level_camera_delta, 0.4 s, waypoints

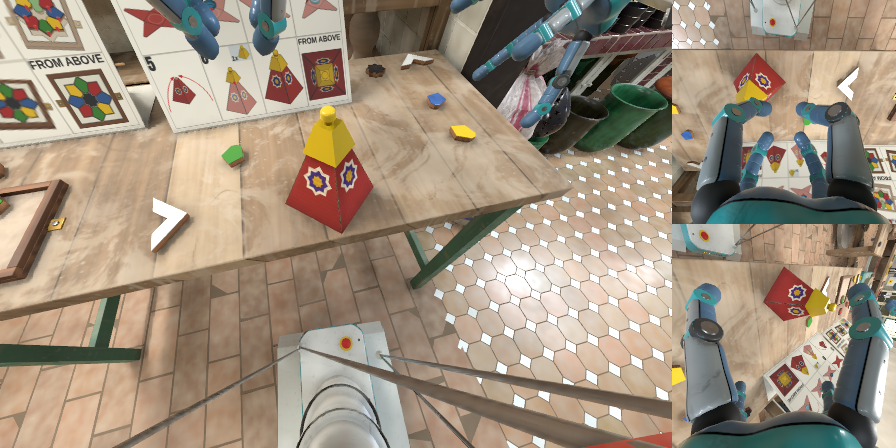R 194 140 306, -71 68 -17, -64 -52 57, 126, tips 0 -82 118, 82 0 118, 0 81 118, -82 0 118. L -77 68 212, -1 100 1, -51 0 -86, 40, tips 0 27 123, 27 0 123, 0 -27 123, -27 0 123. Base. Head -8 60. Camera 1154, 0 86 51, 100 0 0

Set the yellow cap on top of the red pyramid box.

R500500500t500500500i500500500m500500499r500500500 L433483451499500500501t500500500i501500500m500499500r500500500 B500500500
